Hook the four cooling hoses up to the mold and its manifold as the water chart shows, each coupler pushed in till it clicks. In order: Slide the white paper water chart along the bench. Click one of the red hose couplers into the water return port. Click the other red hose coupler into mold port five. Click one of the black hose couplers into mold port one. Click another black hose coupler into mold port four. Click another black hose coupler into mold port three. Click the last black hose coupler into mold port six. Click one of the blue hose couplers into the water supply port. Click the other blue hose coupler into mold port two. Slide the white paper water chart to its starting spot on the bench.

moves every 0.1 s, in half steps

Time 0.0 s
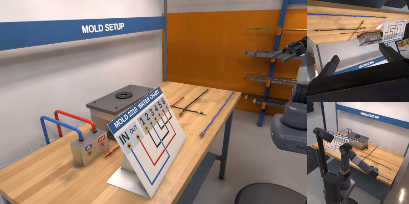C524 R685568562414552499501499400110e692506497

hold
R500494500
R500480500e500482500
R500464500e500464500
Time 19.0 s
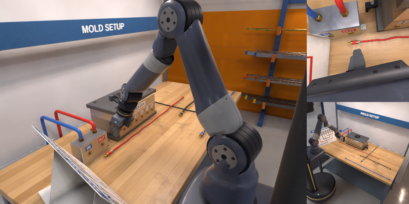C524 R455623445461590519539498592000e517506396

R509540553500496506500
R506538545500496506500
R502536537
R499530526500498503500
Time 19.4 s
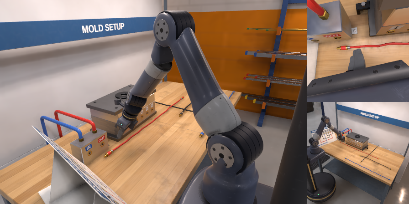C524 R456632456458589517537500593000e515513407

R495524514
R498512506
R500502500
hold
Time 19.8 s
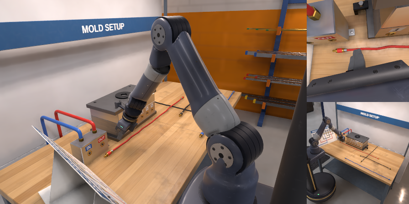C524 R455636458457589517536500593000e513515410

hold
R491512508
R481526515
R478536516
R479540511
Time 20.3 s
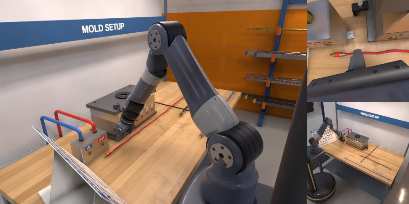C524 R452641460457589517536500593000e510520413

R483536507
R490524502
R503512497501496501500
R515504489501490501500
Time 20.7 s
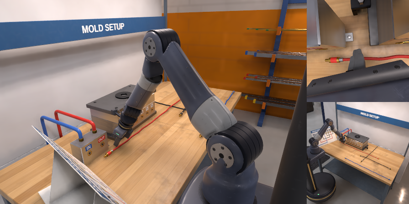C524 R449647461457589517536500593000e506524416

R530500481500482500500
R540498476497472497500
R545498473498466496500
R548500470498464496500
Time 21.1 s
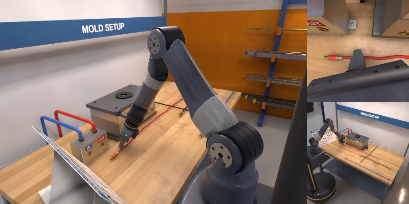C524 R457647457456589508517500599000e510522417

R546498472498464496500
R542496473500464494500
R524482481504474496500
R508466488510484495534
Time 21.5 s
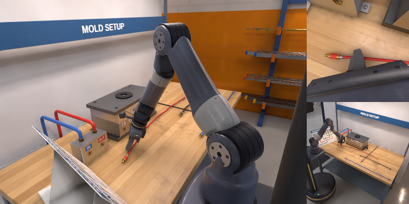C524 R465646452458591498493499600000e515520417

R497464492517484493500
R494472489522478490500
R495480488522474490500
R496482489519472490500
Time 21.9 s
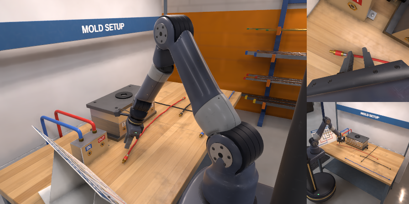C524 R464639449464593506477485596031e515514409

R498482490515470489500
R498484490511468491500
R496486489505466491500
R498486487501466493500
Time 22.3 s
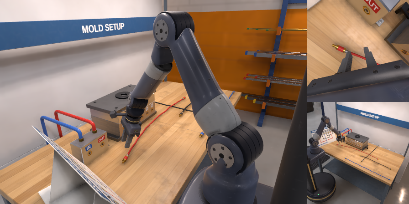C524 R463636447468595506457480588034e515512406

R498490487497466495500
R499494489491466495500
R499496489486468495500
R498496487483470495500
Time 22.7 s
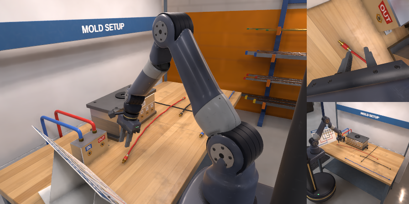C524 R462634445473596493433487573034e514513407

R498498487480470498500
R499502489477472501500
R501508490477478501500
R501512493480482501500
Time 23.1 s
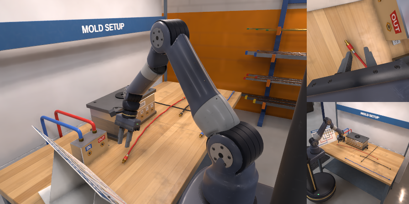C524 R462635442477594475420496560034e512518413

R500508494489490501500
hold
R501498499
hold
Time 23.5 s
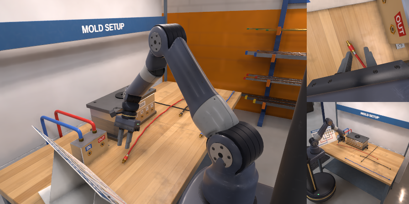C524 R462636442479592467417500555034e511521415

R503500500500498500500
R507502498500488500500
R513506498500480500500
R515508498500476500500
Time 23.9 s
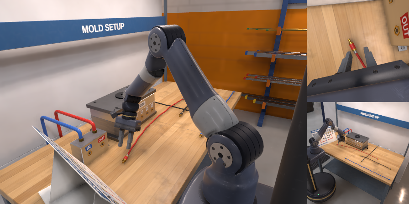C524 R463637441481592466412500548034e510522416

R515510498500474500496
R513516498500476500500
R510524498500482500500
R510532498500486500500
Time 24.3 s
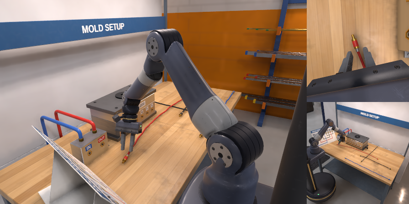C524 R466642441488592463405501531030e509525418

R507536498500490500500
R504530498
R500520500
R501510499
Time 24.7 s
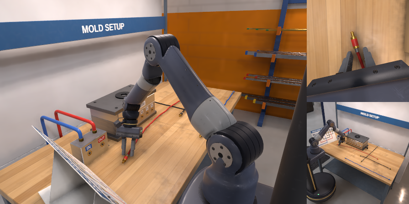C524 R466648441490592462404501528030e506529420

hold
hold
R503498500500500500470
hold
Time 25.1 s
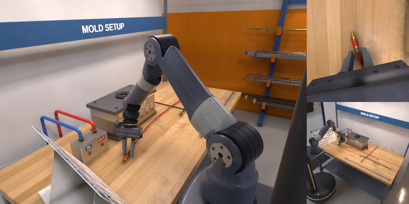C524 R466648441490592463404501529020e506529421

hold
hold
hold
hold
R501498499
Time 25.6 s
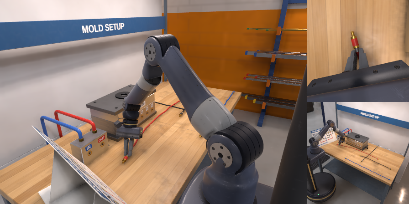C524 R466648441490592463404501529009e506529421

R501492499
R501482499
R501470499
R501464499
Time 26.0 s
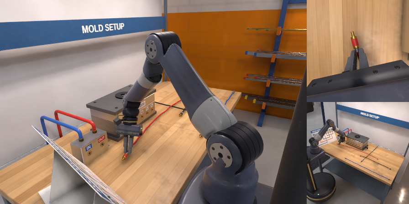C524 R466644441489592463404501529009e507527419

R501476499
R501490499
hold
hold
R500482500506510502500
